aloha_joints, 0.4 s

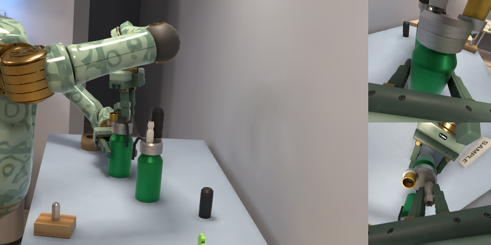R joints 112 12 -100 94 -113 106 -69, 456 -21 1048, 4 -9 -99, 91 42 0, 17. L joints 85 27 -117 81 -5 56 -141, 440 -24 930, -26 -95 -19, -96 26 0, 66. Torso joints 330. Base. Camera -434 -1422 1457, 60 76 -25, 80 -60 9
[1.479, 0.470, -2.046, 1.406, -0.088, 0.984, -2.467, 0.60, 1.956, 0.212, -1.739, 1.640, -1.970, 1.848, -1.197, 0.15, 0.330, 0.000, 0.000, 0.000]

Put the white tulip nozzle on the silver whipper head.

[1.455, 0.523, -2.013, 1.497, -0.023, 0.837, -2.449, 0.50, 1.872, 0.203, -1.654, 1.564, -2.029, 1.979, -0.343, 0.10, 0.330, 0.000, 0.000, 0.000]
